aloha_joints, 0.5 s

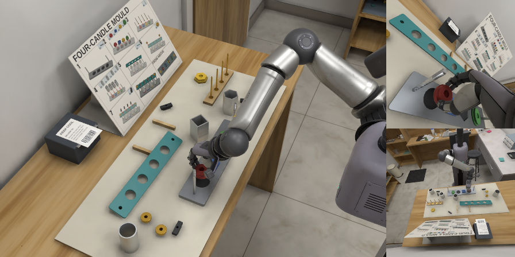R joints 120 10 57 106 -103 -72 117, 484 44 66, 0 0 -100, 94 -35 0, 33, tips 13 16 104, 20 61 105, 5 62 106, -9 36 46. Torso joints 683. Base. Camera 162 777 1063, 30 -63 -72, -90 -43 0
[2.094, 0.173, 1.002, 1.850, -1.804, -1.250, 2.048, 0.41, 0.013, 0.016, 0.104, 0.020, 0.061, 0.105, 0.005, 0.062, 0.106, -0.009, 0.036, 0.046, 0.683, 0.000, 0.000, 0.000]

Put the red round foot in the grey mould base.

[2.056, 0.133, 0.987, 1.842, -1.835, -1.243, 2.100, 0.23, 0.014, 0.034, 0.100, 0.019, 0.052, 0.103, 0.004, 0.050, 0.101, -0.009, 0.036, 0.046, 0.684, 0.000, 0.000, 0.000]
